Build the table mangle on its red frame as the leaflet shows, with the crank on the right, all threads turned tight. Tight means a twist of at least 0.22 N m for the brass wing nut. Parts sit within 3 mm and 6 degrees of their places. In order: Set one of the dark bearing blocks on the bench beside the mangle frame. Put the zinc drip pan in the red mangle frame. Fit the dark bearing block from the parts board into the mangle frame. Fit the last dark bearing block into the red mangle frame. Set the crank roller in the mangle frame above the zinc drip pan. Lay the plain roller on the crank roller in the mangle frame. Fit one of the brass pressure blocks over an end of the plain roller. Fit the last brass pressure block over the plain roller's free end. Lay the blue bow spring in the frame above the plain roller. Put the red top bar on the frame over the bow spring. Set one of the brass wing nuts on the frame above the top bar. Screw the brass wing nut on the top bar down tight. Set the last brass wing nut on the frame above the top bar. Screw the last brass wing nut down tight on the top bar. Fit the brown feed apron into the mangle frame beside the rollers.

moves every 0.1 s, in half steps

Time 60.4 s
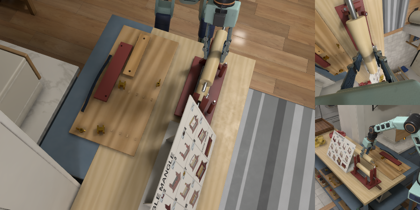C565 R560710395503593462593484467043e578607498

R505560503500500498500
R501542504
R498518502
hold
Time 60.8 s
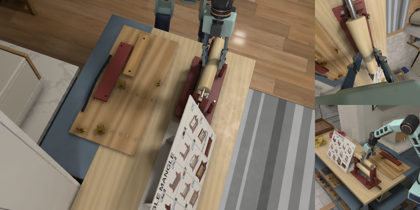C565 R561720396504592462593483467043e578609494

hold
hold
R500508500
R500518502
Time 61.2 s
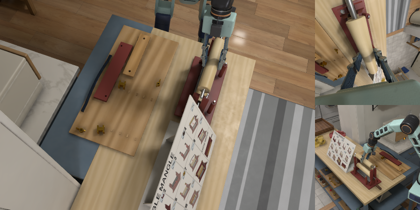C565 R561720396504592462593483467043e579609493

R500522502
R498520502
R498532502
R500544500
